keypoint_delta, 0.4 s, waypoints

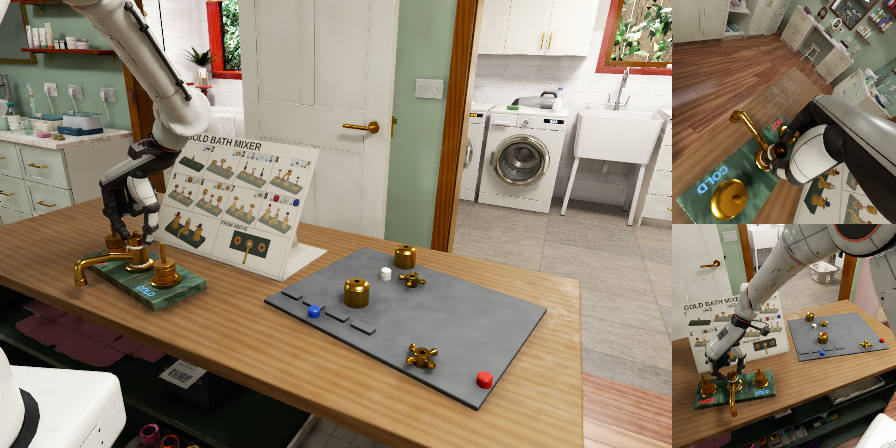R -411 361 851, 0 100 0, -95 0 33, 20, tips 22 38 177, 22 96 177, 9 63 99, -14 59 88, -31 58 79. Base. Camera 464, 1 36 93, 100 -2 0

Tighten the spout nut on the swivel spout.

R500500500484500506516500495t477512499i522489499m500500500r500500500l501500499 B500500500
